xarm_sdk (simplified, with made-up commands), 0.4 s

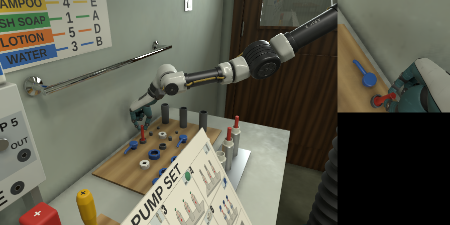R 513 -652 78, 0 0 -100, 77 -64 0, 1, tips 15 33 124, 16 56 125, 7 43 71, -10 40 63, -21 39 56. Base. Camera 891 59 515, -53 -73 -43, -81 59 -3
arm.set_servo_cartesian([513.4, -651.7, 77.7, -180.0, 0.0, 50.1])
arm.set_gripper_position(12)
arm.move_thumb(15.4, 33.2, 124.0)
arm.move_index(16.1, 55.6, 125.2)
arm.move_middle(6.6, 43.5, 70.7)
arm.move_ring(-10.1, 39.9, 62.9)
arm.move_little(-21.1, 39.4, 56.2)
base.move(0.0, 0.0, 0.0)

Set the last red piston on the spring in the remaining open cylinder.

arm.set_servo_cartesian([512.6, -647.9, 108.4, -179.9, 0.0, 50.7])
arm.set_gripper_position(0)
arm.move_thumb(16.0, 41.5, 121.8)
arm.move_index(17.2, 47.4, 122.5)
arm.move_middle(6.6, 43.5, 66.7)
arm.move_ring(-10.1, 40.4, 58.9)
arm.move_little(-20.8, 39.8, 52.7)
base.move(0.1, 0.1, 0.0)
